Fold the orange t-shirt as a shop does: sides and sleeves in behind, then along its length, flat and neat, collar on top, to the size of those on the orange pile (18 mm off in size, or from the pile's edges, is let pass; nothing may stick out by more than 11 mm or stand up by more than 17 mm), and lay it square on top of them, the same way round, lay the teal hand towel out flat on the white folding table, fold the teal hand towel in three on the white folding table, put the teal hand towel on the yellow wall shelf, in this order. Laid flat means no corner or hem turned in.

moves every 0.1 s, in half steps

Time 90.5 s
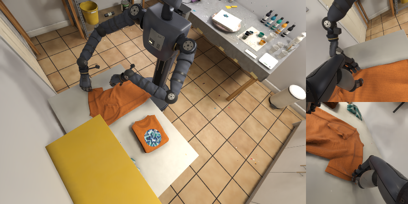C563 R407758393501600495513495401000t516539625i522551626m504548626r488547621l473550610e422698494 L462741400498600500594502466025t515473624i521433626m504433626r487432622l473430609e555696352

L536506569500528500500
L537510571500528500500
L539514569500528500500
L536516564502526499500
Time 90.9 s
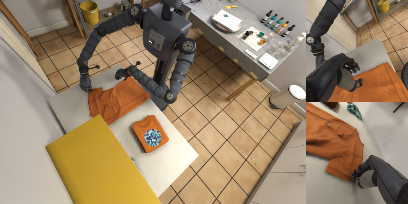C563 R407758393501600495513495401000t516539625i522551626m504548626r488547621l473550610e422698494 L471743417498600500583501444025t515473624i521433626m504433626r487432622l473430609e554699354

L533514553502522499500
L524510537500516500500e495502504
L514506522500510500500e496498501
L506504510
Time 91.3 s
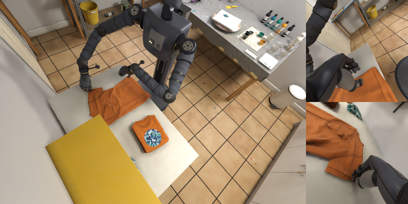C563 R407758393501600495513495401000t516539625i522551626m504548626r488547621l473550610e422698494 L476745426498600500576501435025t515473624i521433626m504433626r487432622l473430609e553700355

hold
hold
hold
L500502500
L498508501
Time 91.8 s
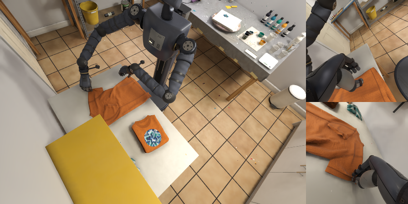C563 R407758393501600495513495401000t516539625i522551626m504548626r488547621l473550610e422698494 L477746426499600501575501434025t515473624i521433626m504433626r487432622l473430609e553700356

L498516504
L500522506500502500500
L501528507
L501532507
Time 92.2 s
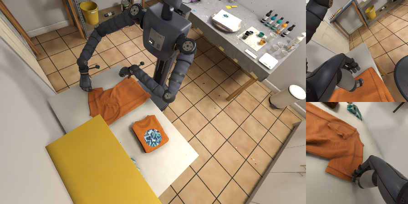C563 R407758393501600495513495401000t516539625i522551626m504548626r488547621l473550610e422698494 L476751428499600501574501433025t515473624i521433626m504433626r487432622l473430609e553702357

L498534504
L498532501501502502500
L500530500
L502526499500500500500
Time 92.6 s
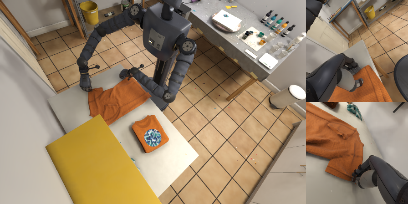C563 R407758393501600495513495401000t516539625i522551626m504548626r488547621l473550610e422698494 L476758428499600501574502433025t515473624i521433626m504433626r487432622l473430609e554705359

L501518502
L500510500
L500504500
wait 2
L500504500t500495500i500505500m500506500r500505500l500505500
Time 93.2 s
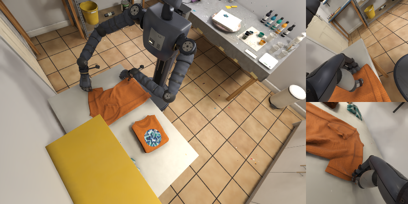C563 R407758393501600495513495401000t516539625i522551626m504548626r488547621l473550610e422698494 L476760428499600501574502433025t515473624i521433626m504433626r487432622l473430609e555706359

hold
Li500506500m500506500r500506500l500505500
Lt500496500i500506500m500506500r500506500l500505500
Lt500496500i500506500m500506500r500506500l500505500
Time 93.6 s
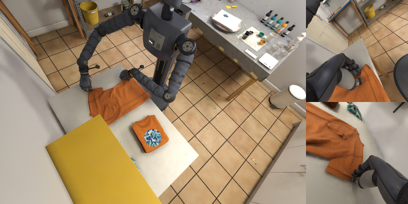C563 R407758393501600495513495401000t516539625i522551626m504548626r488547621l473550610e422698494 L476760428499600501574502433013t514469624i521441626m504442626r487440622l472437609e555706359

Lt500496500i500506500m500506500r500506500l500505500
Lt501495500i500506500m500506500r500506500l500505500
Lt501495500i500507500m500506500r500506500l500505500
Lt501494500i500507499m500506500r500506500l500505500
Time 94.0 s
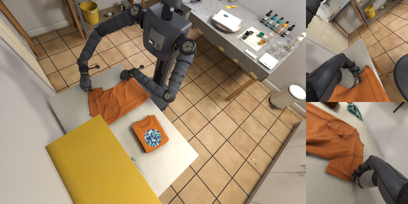C563 R407758393501600495513495401000t516539625i522551626m504548626r488547621l473550610e422698494 L476760428499600501574502433002t514465625i521448626m504449626r487448622l472444609e555706359

Lt501494499i500506498m500505499r500506500l500505500
Lt502488497i499507498m500504498l500507500
Lt503473489i498514494m501508495
Lt506461480i497522490m501512493
